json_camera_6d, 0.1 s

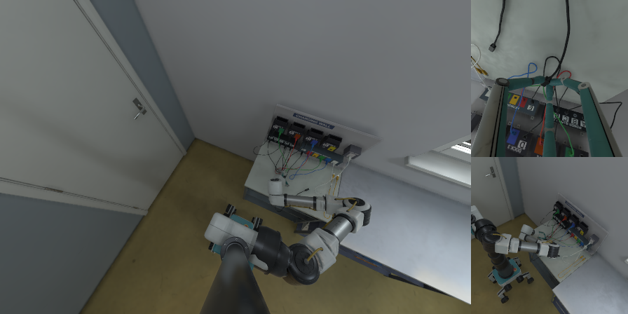R 335 145 1127, 41 -6 91, -69 -67 27, 4, tips 0 -17 198, 2 3 199, -4 3 200. Base. Camera 1937, 0 -42 -91
{"arm": {"position": [0.335, 0.145, 1.127], "rotation": [-0.591, 0.743, 0.314, -0.693, -0.667, 0.274], "gripper": 0.004, "thumb": [0.000, -0.017, 0.198], "index": [0.002, 0.003, 0.199], "middle": [-0.004, 0.003, 0.200]}, "base": [0.000, 0.000, 0.000]}

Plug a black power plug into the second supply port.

{"arm": {"position": [0.281, 0.117, 1.135], "rotation": [-0.468, 0.836, 0.285, -0.823, -0.530, 0.205], "gripper": 0.056, "thumb": [0.000, 0.015, 0.184], "index": [-0.038, -0.022, 0.171], "middle": [0.039, -0.023, 0.171]}, "base": [0.000, 0.000, 0.000]}
